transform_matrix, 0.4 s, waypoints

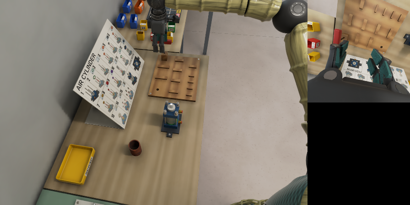R 841 -432 183, 0 0 -100, -33 94 0, 66. Base. Camera 403 276 921, 33 -46 -83, -86 -51 -7
matrix: -0.942 -0.335 -0.001 0.841 -0.335 0.942 -0.002 -0.432 0.002 -0.002 -1.000 0.183; gripper: 0.066
base: 0.000 0.000 0.000

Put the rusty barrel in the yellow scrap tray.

matrix: -0.942 -0.335 -0.003 0.800 -0.335 0.942 0.001 -0.286 0.003 0.002 -1.000 0.184
